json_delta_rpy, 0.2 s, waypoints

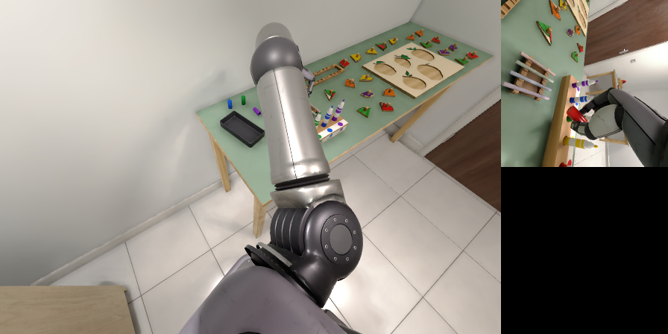R 332 -586 136, -24 24 -94, -77 -64 4, 6, tips 13 27 105, 13 53 105, 5 38 54, -8 35 49. Base. Head -48 58. Camera 96 -54 580, 35 -39 -85, -75 -66 0

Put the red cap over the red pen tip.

{"arm": {"position": {"x": -11.4, "y": 14.3, "z": 29.7}, "rotation": {"roll": 11.4, "pitch": 6.5, "yaw": 10.7}, "grip": 0.00, "thumb": {"thumb_x": 0.8, "thumb_y": 7.5, "thumb_z": -1.9}, "index": {"index_x": 0.9, "index_y": -6.8, "index_z": -1.9}, "middle": {"middle_x": 0.0, "middle_y": 0.0, "middle_z": -0.1}, "ring": {"ring_x": 0.0, "ring_y": 0.0, "ring_z": -0.1}}, "base": {"forward": -0.1, "left": -0.1, "turn_left": 0.0}, "head": {"pan": 0.1, "tilt": 0.0}}
